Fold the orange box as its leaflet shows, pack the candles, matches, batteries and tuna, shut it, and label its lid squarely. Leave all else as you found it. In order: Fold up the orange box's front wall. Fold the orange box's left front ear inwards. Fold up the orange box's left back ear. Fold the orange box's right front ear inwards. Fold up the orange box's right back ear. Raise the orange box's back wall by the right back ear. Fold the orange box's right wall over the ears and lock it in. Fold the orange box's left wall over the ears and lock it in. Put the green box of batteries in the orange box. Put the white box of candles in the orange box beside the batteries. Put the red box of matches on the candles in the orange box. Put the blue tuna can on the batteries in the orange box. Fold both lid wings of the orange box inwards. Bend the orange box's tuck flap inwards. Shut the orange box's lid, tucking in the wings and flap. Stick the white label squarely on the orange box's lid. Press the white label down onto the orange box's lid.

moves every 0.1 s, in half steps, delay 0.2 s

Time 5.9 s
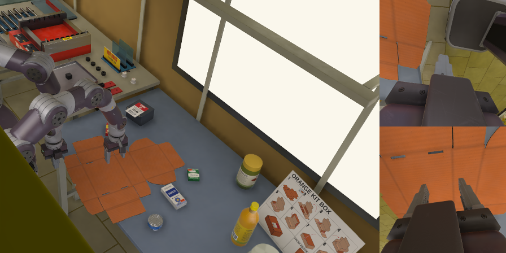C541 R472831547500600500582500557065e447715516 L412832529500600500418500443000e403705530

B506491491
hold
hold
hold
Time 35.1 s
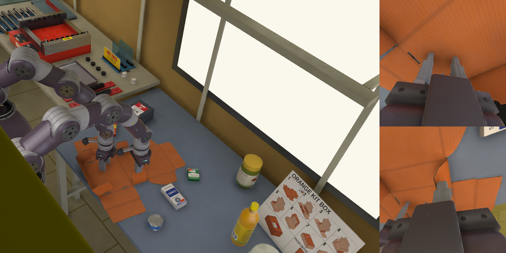C541 R498827531501600501551500414000e465716500 L459842549500600500475500403039e423726542

R525518527
R509518511
R502530502
R500540502500500500480
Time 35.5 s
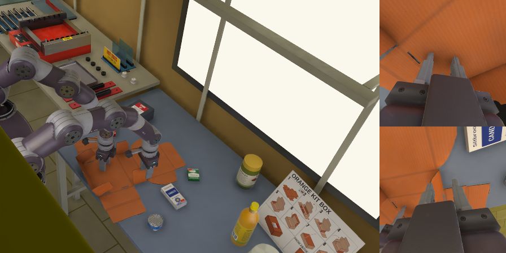C541 R506828531500600500551500414040e468721499 L459842549500600500475500403039e423726542

R499528504
R497510506500500498461 L498524500
R497500508
R497500508 L498526502
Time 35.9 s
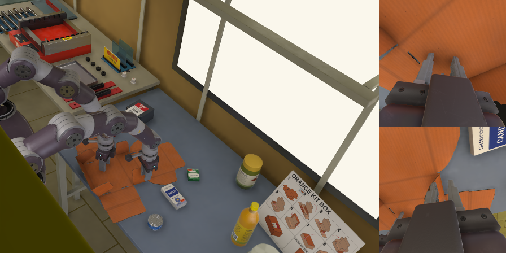C541 R506834531499600500551500414019e469727500 L459842549500600500475500403039e423726542

hold
hold
hold
hold
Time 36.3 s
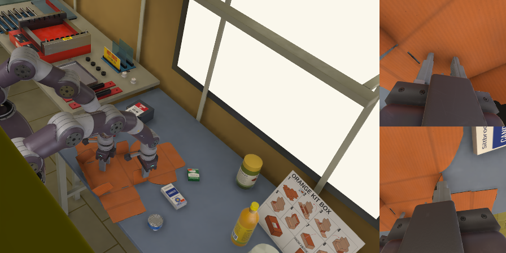C541 R505834532501600500551500414000e468727500 L459842549500600500475500403039e423726542

hold
R504502503
R504504503
hold
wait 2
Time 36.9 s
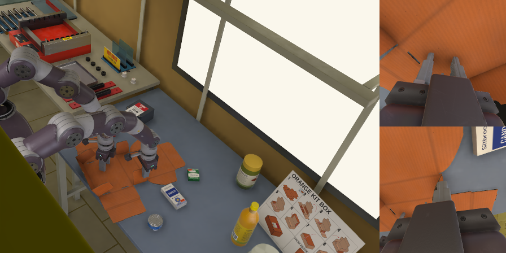C541 R505834532501600500551500414000e468728500 L459842549500600500475500403039e423726542

R500458500
R500422502500500502514
R499438506
R499474508500498502539
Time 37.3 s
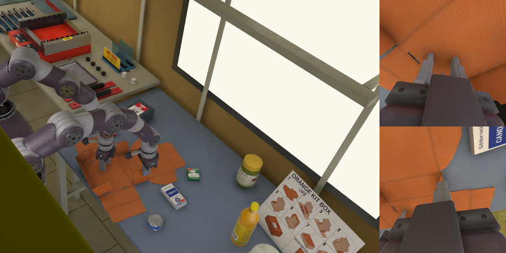C541 R506828532501600500551500414000e468724500 L459842549500600500475500403039e423726542

R499498508
R501514504
R502546502
R502568500500500500474
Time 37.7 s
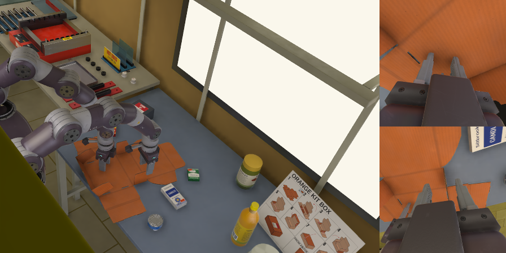C541 R505823533500600500552500415052e467718500 L459842549500600500475500403039e423726542

R502552500
R502524498500500500460
R504506497500500498474
R504504497
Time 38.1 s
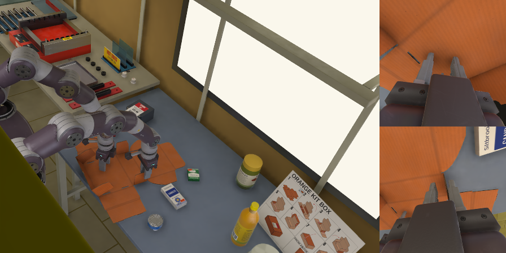C541 R505834533499600500552500415013e468728501 L459842549500600500475500403039e423726542

hold
hold
hold
R496502497500500502504
R489496494
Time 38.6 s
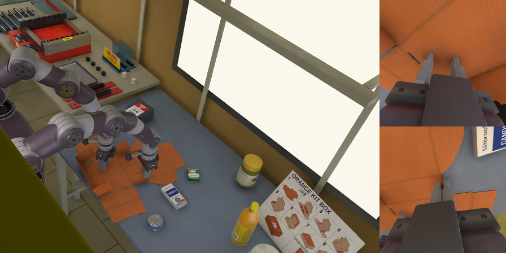C541 R506834533500600500552500415006e468728500 L459842549500600500475500403039e423726542

R476490487
R464486479
R450488469
R438494464
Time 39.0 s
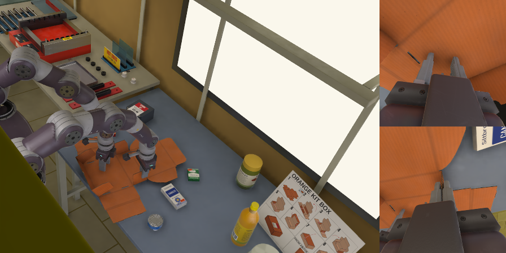C541 R503832531500600501552500415006e468724500 L459842549500600500475500403039e423726542

R431508459498500502504
R429524458
R436538463
R450546469497500504504
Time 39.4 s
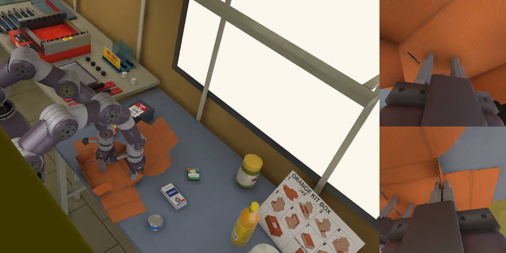C541 R490831523502600501551500414007e464714499 L459842549500600500475500403039e423726542

R464546479
R479538489 L498518500
R491526495 L498478500
L496432499500500500503
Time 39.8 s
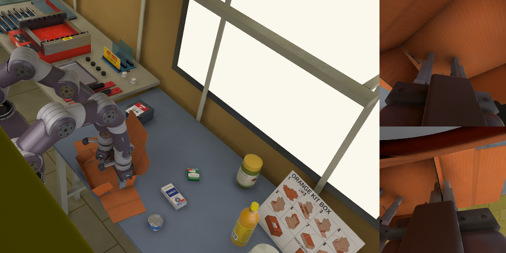C541 R480838517501600500551500414007e462715499 L459842549500600500475500403039e423727542

L498400502500504498500
L492398503500508500511
R498502500500500500504 L483432506500520502500
L477468509500532502510
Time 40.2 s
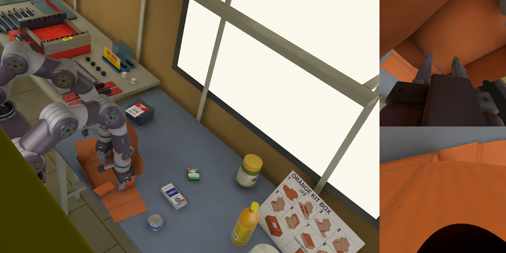C541 R480840517500600500551500414006e462717499 L458827549501600500473500404053e420715541

L472490510500536502500
L472498510500538500510
L474500511500538500500
L472502510502538500511
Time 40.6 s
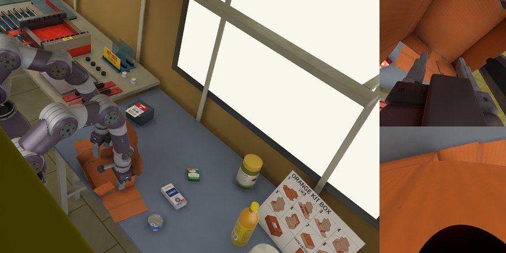C541 R480840517500600500551500414006e462717500 L453821551500600500451500413073e415706542

L474502511502538500500
L475504509500536500510
L473504508500536500500
L477502509500534500500
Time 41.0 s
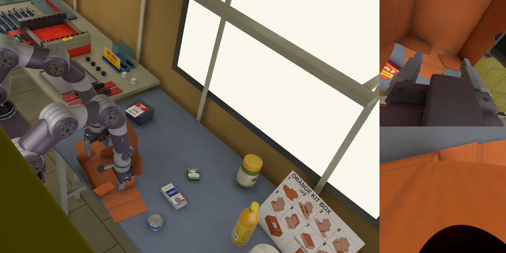C541 R480840517500600500551500414006e462717500 L448821553500600500428500431094e413704544

L483502506500522502500
hold
R498502498
hold
